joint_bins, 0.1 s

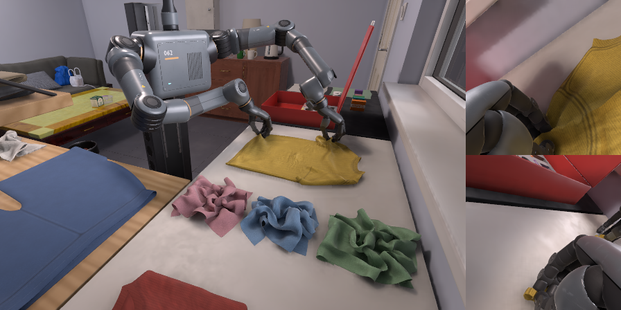R joints 58 24 -82 116 32 -64 49, 377 182 774, 0 0 -100, 50 87 0, 0, tips 18 46 117, 25 59 122, 6 62 122, -14 64 121. L joints 84 76 -103 90 -117 50 -99, 615 347 776, 0 -1 -100, -84 -54 1, 4, tips 18 -42 119, 25 -60 123, 6 -65 122, -14 -65 121. Torso joints 544. Base. Camera 1045 -570 1199, -66 59 -47, 67 74 0

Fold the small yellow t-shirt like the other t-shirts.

128 127 128 127 128 128 128 0 128 127 129 128 128 128 128 128 128 128 127 128 128 128 128 128 128 128 128 0 128 128 128 128 128 128 128 129 128 128 129 128 128 128 128 128
